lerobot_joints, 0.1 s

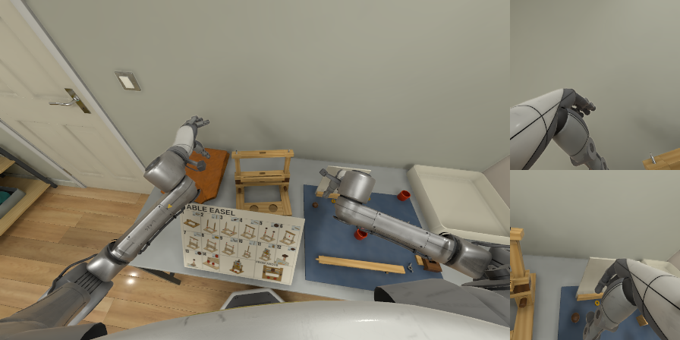R joints 6 56 -42 128 6 -84 109, 497 -338 198, 14 21 -97, 70 -71 -5, 22, tips 15 22 124, 17 75 124, 6 47 80, -11 43 71. L joints 18 29 -37 117 -17 -48 69, 651 111 363, 59 -36 -72, -78 -5 -62, 104, tips 9 10 133, 25 -112 135, 6 -113 135, -11 -113 131. Torso joints 882. Base. Camera 129 -9 825, 62 -6 -78, -11 -99 0
{"right_j1.pos": 6.2, "right_j2.pos": 55.6, "right_j3.pos": -41.7, "right_j4.pos": 127.8, "right_j5.pos": 6.3, "right_j6.pos": -83.7, "right_j7.pos": 108.6, "right_grip.pos": 22, "right_thumb_x.pos": 14.9, "right_thumb_y.pos": 22.5, "right_thumb_z.pos": 123.6, "right_index_x.pos": 17.2, "right_index_y.pos": 75.1, "right_index_z.pos": 123.7, "right_middle_x.pos": 6.3, "right_middle_y.pos": 47.0, "right_middle_z.pos": 80.0, "right_ring_x.pos": -10.8, "right_ring_y.pos": 43.4, "right_ring_z.pos": 70.9, "left_j1.pos": 17.7, "left_j2.pos": 28.7, "left_j3.pos": -36.7, "left_j4.pos": 117.5, "left_j5.pos": -16.6, "left_j6.pos": -48.3, "left_j7.pos": 68.5, "left_grip.pos": 100, "left_thumb_x.pos": 8.8, "left_thumb_y.pos": 9.9, "left_thumb_z.pos": 133.1, "left_index_x.pos": 24.9, "left_index_y.pos": -112.5, "left_index_z.pos": 134.8, "left_middle_x.pos": 6.5, "left_middle_y.pos": -112.6, "left_middle_z.pos": 135.3, "left_ring_x.pos": -11.4, "left_ring_y.pos": -113.2, "left_ring_z.pos": 131.3, "t1.pos": 882.5, "forward.pos": 0.0, "left.pos": 0.0, "turn_left.pos": 0.0}

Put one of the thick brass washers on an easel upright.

{"right_j1.pos": 3.5, "right_j2.pos": 51.7, "right_j3.pos": -41.4, "right_j4.pos": 118.9, "right_j5.pos": 0.3, "right_j6.pos": -83.8, "right_j7.pos": 115.5, "right_grip.pos": 15, "right_thumb_x.pos": 15.6, "right_thumb_y.pos": 28.3, "right_thumb_z.pos": 122.1, "right_index_x.pos": 17.8, "right_index_y.pos": 72.1, "right_index_z.pos": 123.0, "right_middle_x.pos": 7.3, "right_middle_y.pos": 47.0, "right_middle_z.pos": 80.0, "right_ring_x.pos": -10.8, "right_ring_y.pos": 43.4, "right_ring_z.pos": 71.8, "left_j1.pos": 17.7, "left_j2.pos": 28.6, "left_j3.pos": -36.7, "left_j4.pos": 117.3, "left_j5.pos": -16.8, "left_j6.pos": -48.2, "left_j7.pos": 68.6, "left_grip.pos": 100, "left_thumb_x.pos": 8.8, "left_thumb_y.pos": 9.9, "left_thumb_z.pos": 133.1, "left_index_x.pos": 24.9, "left_index_y.pos": -112.5, "left_index_z.pos": 134.8, "left_middle_x.pos": 6.5, "left_middle_y.pos": -112.6, "left_middle_z.pos": 135.3, "left_ring_x.pos": -11.4, "left_ring_y.pos": -113.2, "left_ring_z.pos": 131.3, "t1.pos": 883.2, "forward.pos": 0.0, "left.pos": 0.0, "turn_left.pos": 0.0}
